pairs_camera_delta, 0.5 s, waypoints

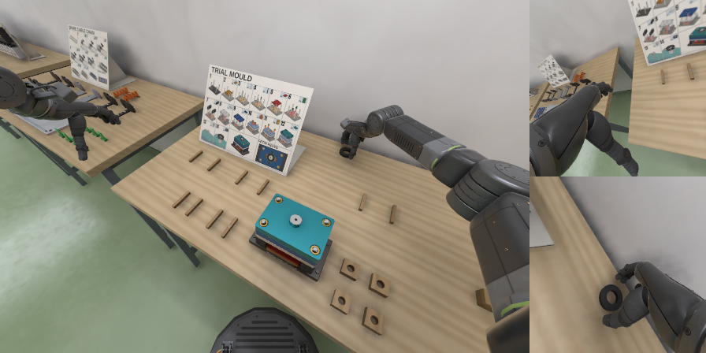R 333 -112 778, 0 67 74, 1 -74 67, 76, tips 15 1 124, 24 92 125, 6 92 125, -10 40 66, -21 39 59. L -440 -100 530, 1 67 74, 0 74 -67, 96, tips 15 31 112, 21 -123 112, 4 -125 114, -12 -125 109, -29 -121 88. Base. Head 0 46. Camera 528, 0 -67 -74

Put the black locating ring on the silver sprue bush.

R: position x=+0 y=+7 z=+8 grip=-7 thumb thumb_x=+0 thumb_y=+5 thumb_z=+0 index index_x=+0 index_y=-6 index_z=+0 middle middle_x=+0 middle_y=-5 middle_z=+0 ring ring_x=+0 ring_y=+0 ring_z=+0 little little_x=+0 little_y=+0 little_z=+0 | L: position x=+0 y=+0 z=+0 thumb thumb_x=+0 thumb_y=+0 thumb_z=+0 index index_x=+0 index_y=+0 index_z=+0 middle middle_x=+0 middle_y=+0 middle_z=+0 ring ring_x=+0 ring_y=+0 ring_z=+0 little little_x=+0 little_y=+1 little_z=+0 | base forward=+0 left=+0 turn_left=+0.0
